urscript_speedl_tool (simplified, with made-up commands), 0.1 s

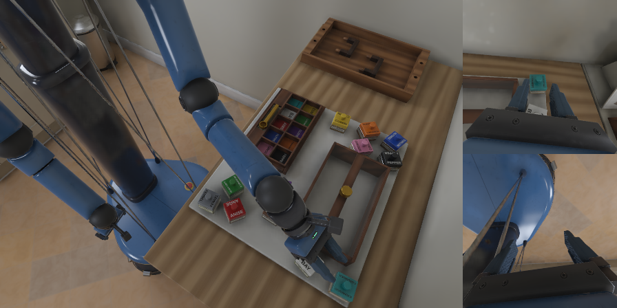R -459 1028 318, -25 95 17, -46 4 -89, 94. L 219 649 105, 62 60 -52, -65 0 -76, 42. Base. Camera 1568, -1 85 52, 100 1 0

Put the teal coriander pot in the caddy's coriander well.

right: speedl(in_tool([0.000, 0.000, 0.000, 0.00, 0.00, 0.00]), a=5)
right: rq_move(0)
left: speedl(in_tool([0.002, -0.005, 0.135, -0.05, -0.04, 0.01]), a=5)
left: rq_move(142)
set_base([0.000, 0.000, 0.00])
